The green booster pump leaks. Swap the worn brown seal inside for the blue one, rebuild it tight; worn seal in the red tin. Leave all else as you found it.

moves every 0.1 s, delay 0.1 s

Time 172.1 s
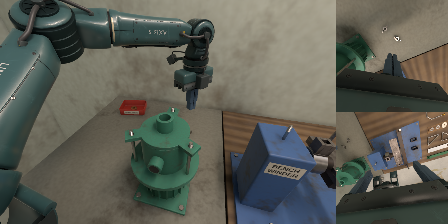C534 R583515303500600500593500464110e601485235 L520571354500600500579500561006e450510325 E521534

L502518509500465500519
L501519508500464500500
L501519508500464500506e507501500
L501519507500464500500
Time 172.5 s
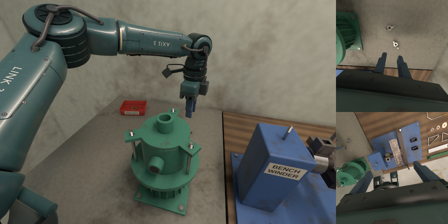C534 R583515303500600500593500464110e601485235 L521579357500600500537500593033e453512326 E521534

L502519506500464500500
L501520505500463499500
L501520505500464499500
L501519504500464500500
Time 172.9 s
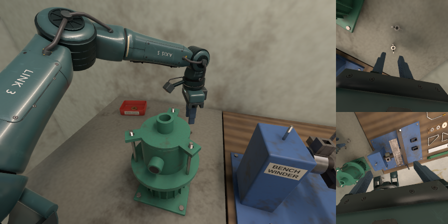C534 R583515303500600500593500464110e601485235 L521587360500600500484500599034e456514326 E521534

L501520503500464500500e504510504
L500520502500465500500e501511504
L499519501500468500500e499513505
L500511501500479500500e499510504
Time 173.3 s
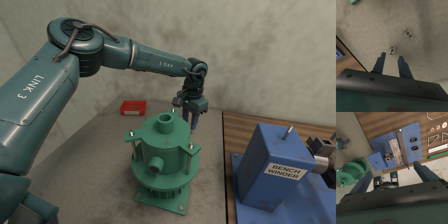C534 R583515303500600500593500464110e601485235 L522596361500600500437500577034e458517327 E521534

hold
L500500500
hold
L500500500500499500500
L500500500500494500500
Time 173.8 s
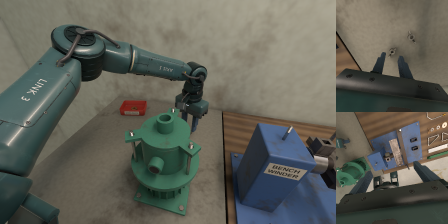C534 R583515303500600500593500464110e601485235 L522598361500600500428500569034e457520328 E521534

L500501500500488500500
L500501499500485500500
L499503499500485500500
L499509500500488500500
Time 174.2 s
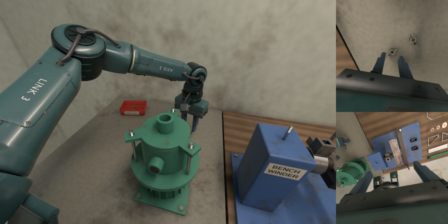C534 R583515303500600500593500464110e601485235 L522598361500600500418500558034e458520328 E521534

L500517500500492500500
L500521500500496500500
L500520500e499517505
L500515500
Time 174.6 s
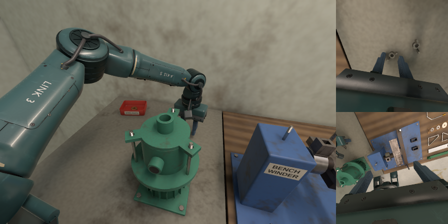C534 R583515303500600500593500464110e601485235 L521604361500600500411500546034e458522329 E521534

L500509501500500500466
hold
L501502500
hold
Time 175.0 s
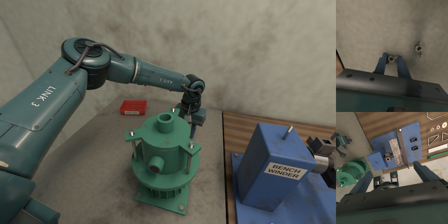C534 R583514303500600500593500464110e601485235 L521608361500600500411500546023e458526330 E521534

hold
hold
L500500500500501500500
L500490499500505500500
L500476499500510500500
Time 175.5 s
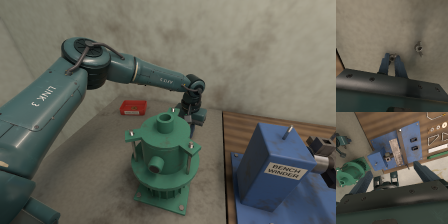C534 R583515303500600500593500464110e601485235 L521608361500600500412500547016e458526330 E521534

L500461498500519500500
L499452495500528500500
L499448491500533500500
L498449488500533500500
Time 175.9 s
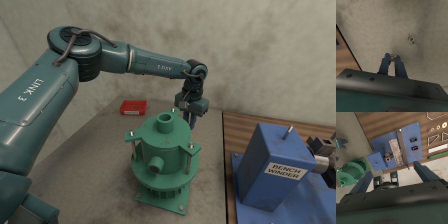C534 R583514303500600500593500464110e601485235 L521593360500600500427500569016e455519328 E521534

L498451483500533500500
L497452478500534501500
L495456472500533501500
L495460467500533500500e487480490
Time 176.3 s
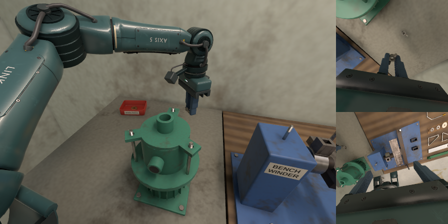C534 R583515303500600500593500464110e601485235 L520572353500600500469500595016e450511325 E521534

L494465463500533500500
L493470458500533501500
L493476455500533501500
L493480452499533501500
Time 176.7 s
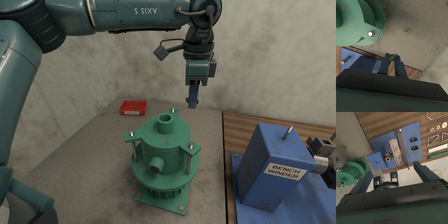C534 R583515303500600500593500464110e601485235 L518556338500600501517499598016e444504321 E521534

L492483451499532501500
L492484450499533500500e492492493
L492487451500533500500e494492493
L493489453500531500500e498494495
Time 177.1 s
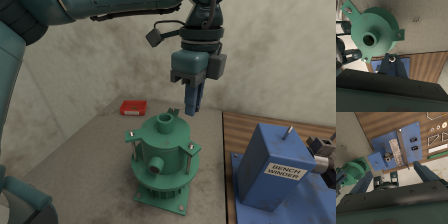C534 R583515303500600500593500464110e601485235 L514548317500600501562499578016e439501318 E521534

L494495461499525501500e501496498
L496500472499518501500e502498499
L499502485499510500500
hold
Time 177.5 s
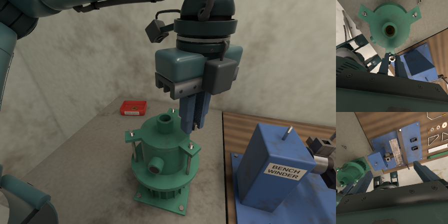C534 R583515303500600500593500464110e601485235 L512546300500600501587500550016e439499317 E521534

hold
L500500500500500500500
L500502500
L501510500
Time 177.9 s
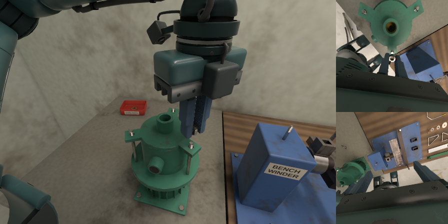C534 R583515303500600500593500464110e601485235 L512546299500600500588500547016e439499317 E521534

L502519500
L501518500
L500511500
L500505500
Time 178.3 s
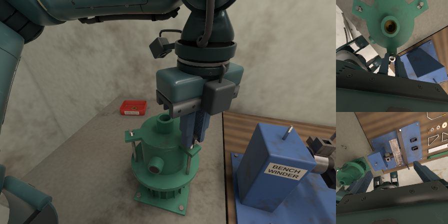C535 R583515303500600500593500464110e601485235 L512552299500600500588500547016e440501318 E521534

L500504500
hold
hold
hold
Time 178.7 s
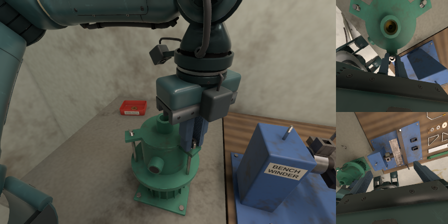C534 R583515303500600500593500464110e601485235 L512553299500600500588500547016e440502319 E521534

L501501500
L501502500500500500526
hold
hold
hold
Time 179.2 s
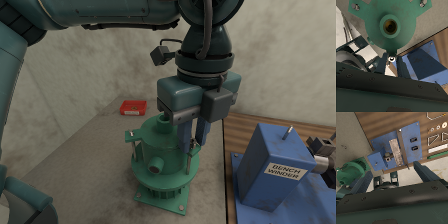C534 R583515303500600500593500464110e601485235 L512554299500600500588500547030e440502319 E521534

hold
hold
L500499503
L501498515
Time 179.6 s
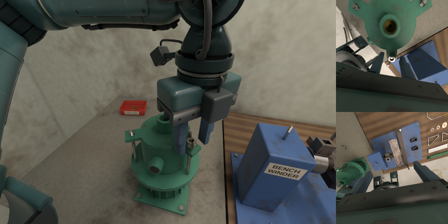C534 R583515303500600500593500464110e601485235 L512554299500600500588500547042e440502319 E521534

L504497525
L512498523
L520500513e517498501
L524500497e523493498
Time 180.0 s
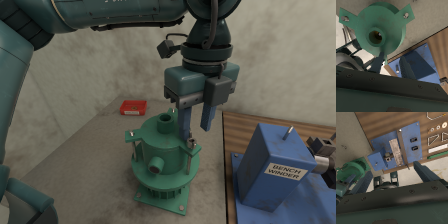C535 R583515303500600500593500464110e601485234 L516553307500600500588501547042e441504321 E521534

L523500484
L512500474
L500500472
L486500481
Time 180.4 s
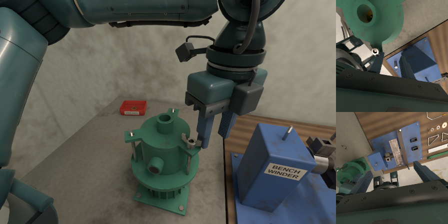C535 R583515303500600500593500464110e601485234 L522553300500600500589500546041e449501319 E521534

L477500493
L476500508
L481500520
L492501527e487506502
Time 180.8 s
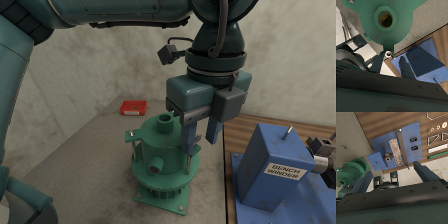C534 R583515303500600500593500464110e601485235 L514553299500600500588500547042e443502319 E521534

L504501526
L517500515
L524500503
L523500488
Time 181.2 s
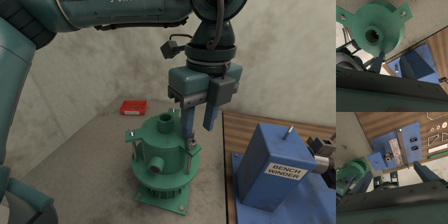C534 R583515303500600500593500464110e601485235 L517553307500600500588501547042e442504320 E521534

L516500476
L503500472
L491500477
L480500491
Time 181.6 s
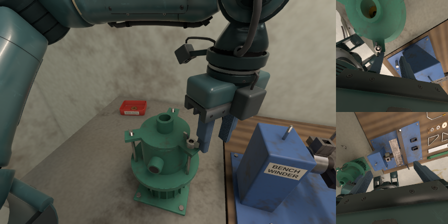C534 R583515303500600500593500464110e600485235 L522553298500600500588500547041e449501319 E521534

L475500503e474502500
L479500517e475505501
L488500527
L502500527
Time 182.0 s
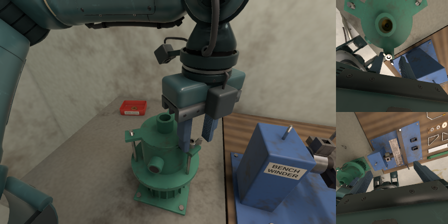C534 R583515303500600500593500464110e601485235 L514553301500600500588500547042e441502319 E521534

L514500519
L522501505
L525500491
L518500479
